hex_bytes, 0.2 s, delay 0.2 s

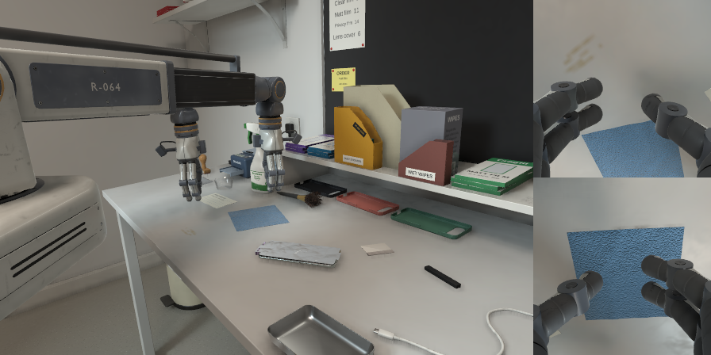R -4 289 939, -3 100 -2, 26 -1 -97, 30, tips 0 -24 146, 12 23 147, -12 23 147. L -203 289 899, 3 100 -2, 6 2 100, 30, tips 0 24 145, 12 -23 147, -12 -23 147. Camera 1138, -2 28 96, 100 6 0

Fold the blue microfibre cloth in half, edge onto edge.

7FB829990800800800C34800800800800800800800800800800800800800800800C2D800800800800800800800800800
